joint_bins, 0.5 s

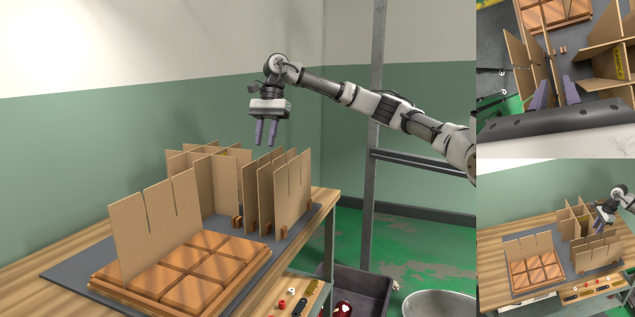R joints 40 99 -68 80 -65 99 -51, 784 82 234, -7 39 -92, 99 16 -1, 30. Torso joints 550. Base. Camera 204 884 458, 63 -73 -26, -77 -64 -4

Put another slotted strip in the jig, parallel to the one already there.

131 125 127 133 126 126 128 69 128 128 128 128
